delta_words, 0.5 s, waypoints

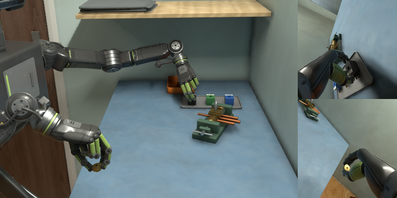R -142 490 727, 28 95 -12, 96 -27 11, 15, tips 15 31 124, 24 59 125, 6 63 126, -10 43 56, -22 42 51. L 170 612 1420, 43 90 -6, 10 2 100, 54, tips 15 -13 124, 24 -81 126, 6 -82 126, -10 -40 66, -21 -39 60. Base. Camera 653, -1 40 92, 100 3 0

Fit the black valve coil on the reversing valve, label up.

R right 0 tipaway 0 close 15t501513496i498495499m500492497r500500500l500500500 L down 3 tipaway 0 close 15t500493500i500509500m500509500r500500499l500500500 B500500500
